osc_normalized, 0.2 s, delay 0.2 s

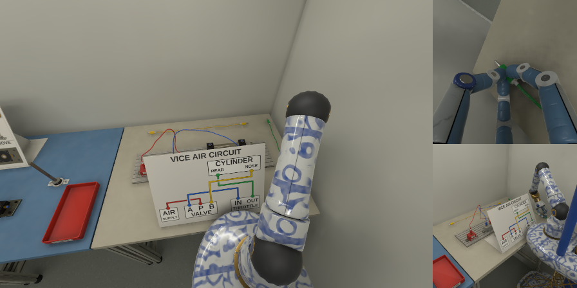R 281 -258 23, -67 4 -74, 74 -5 -68, 4, tips 0 -6 145, 11 4 146, -11 4 145. Base. Head -8 50. Camera 17 140 735, 64 -9 -77, -14 -99 0

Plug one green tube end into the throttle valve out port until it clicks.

[-0.006, 0.001, 0.110, 0.000, 0.010, 0.001, 1.00, 0.000, 0.007, -0.006, -0.012, -0.006, -0.013, 0.016, -0.010, -0.013, 0.000, 0.000, 0.000, 0.000, 0.000]
